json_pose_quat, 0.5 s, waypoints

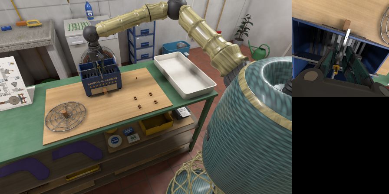R 830 -369 167, 0 0 -100, 82 58 0, 22. Base. Camera 360 395 748, 16 -70 -69, -98 -22 1
{"arm": {"position": [0.830, -0.369, 0.167], "rotation": [0.001, 0.461, 0.887, -0.001], "gripper": 0.022}, "base": [0.000, 0.000, 0.000]}

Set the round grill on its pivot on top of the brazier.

{"arm": {"position": [0.830, -0.369, 0.177], "rotation": [0.000, 0.461, 0.887, -0.001]}, "base": [0.000, 0.000, -0.001]}
